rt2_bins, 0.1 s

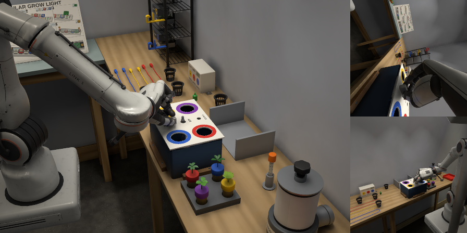R 496 62 150, 63 29 -72, -12 95 28, 5, tips 22 54 176, 35 81 178, 9 80 177, -14 61 79, -31 59 72. Base. Camera 303 -970 800, 17 83 -52, 97 -22 -3

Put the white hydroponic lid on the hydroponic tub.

0 128 128 126 128 128 128 255 128 128 128 128 128 128 128 128 128 128 128 128 128 128 128 128 128 128
